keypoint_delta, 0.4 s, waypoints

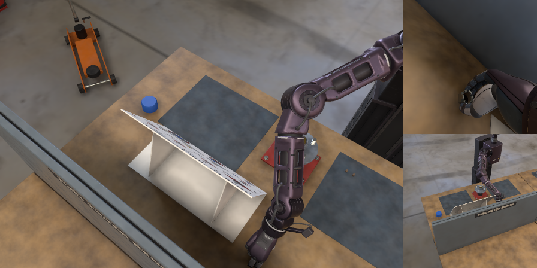R 168 963 217, 0 100 0, -62 0 -78, 25, tips 13 20 104, 19 58 105, 5 58 105, -8 34 50, -18 33 45. Base. Camera 974, 0 84 55, 100 0 0

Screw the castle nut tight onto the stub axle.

R520464501491501487509501510t501516496i500494499m501493497r500501498l500501499 B501500500
